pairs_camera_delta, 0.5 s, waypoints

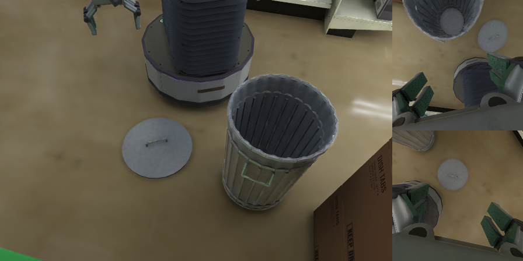R -229 -298 842, -1 56 83, -97 18 -13, 110. L 230 -397 848, -1 55 83, -97 18 -13, 112. Camera 1272, 1 -56 -83

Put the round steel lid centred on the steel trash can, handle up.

R: position x=+5 y=+36 z=+68 rotation rx=-0.3 ry=+9.2 rz=+11.2 grip=-59 | L: position x=+0 y=-15 z=+10
